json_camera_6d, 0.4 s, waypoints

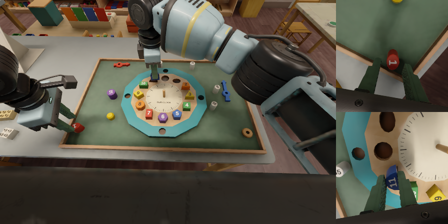R -51 -151 497, 0 49 87, 10 86 -49, 20. L -303 31 394, 0 50 87, 28 83 -48, 37. Base. Head 1 60. Camera 421, 0 -50 -87
{"right": {"position": [-0.051, -0.151, 0.497], "rotation": [0.995, -0.091, 0.052, 0.105, 0.864, -0.492], "gripper": 0.020}, "left": {"position": [-0.303, 0.031, 0.394], "rotation": [0.960, -0.243, 0.139, 0.280, 0.831, -0.481], "gripper": 0.037}, "base": [0.000, 0.000, 0.000], "head": [0.025, 1.047]}

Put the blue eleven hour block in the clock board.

{"right": {"position": [-0.060, -0.149, 0.498], "rotation": [1.000, 0.018, -0.012, -0.021, 0.869, -0.494], "gripper": 0.014}, "left": {"position": [-0.303, 0.032, 0.395], "rotation": [0.961, -0.240, 0.139, 0.278, 0.830, -0.483], "gripper": 0.037}, "base": [0.000, 0.000, 0.000], "head": [0.024, 1.047]}
